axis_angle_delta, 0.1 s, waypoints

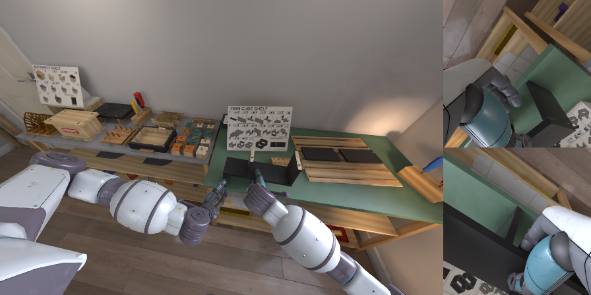R 583 -88 130, 99 1 -14, -14 4 -99, 18, tips 19 38 152, 24 76 154, 6 77 154. L 483 69 131, 94 -35 -1, 1 0 100, 51, tips 21 -22 153, 30 -93 155, 6 -93 155. Base. Camera 130 14 755, 70 12 -71, 17 -99 0

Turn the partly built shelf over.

right position: -5.1 -0.1 0.6; rotation: -0.38 -0.84 0.39 0.3; gripper: 4.5; thumb: 0.2 -1.4 0.1; index: 0.5 1.6 0.1; middle: 0.0 1.5 0.1
left position: 0.0 0.0 0.1; rotation: -0.76 -0.27 0.60 0.3; gripper: 5.0; thumb: 0.0 -0.1 0.0; index: 0.0 0.0 0.0; middle: 0.0 0.1 0.0
base: 0.0 0.0 0.0
